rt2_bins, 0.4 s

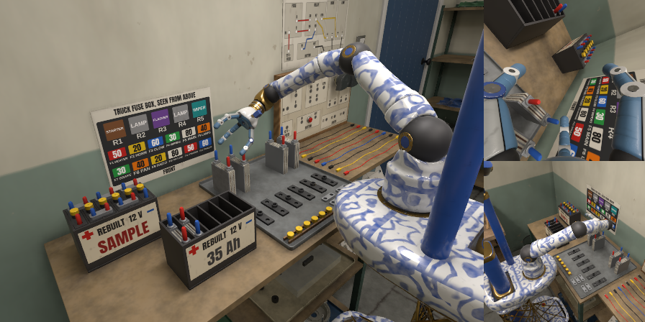R 624 179 258, -1 87 -50, 85 26 45, 129, tips 0 -73 146, 63 36 147, -63 36 146. Base. Camera -193 747 666, 71 -55 -45, -63 -78 -4

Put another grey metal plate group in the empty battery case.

0 161 81 113 128 130 126 24 128 128 128 128 128 128 128 128 128 128 128 128
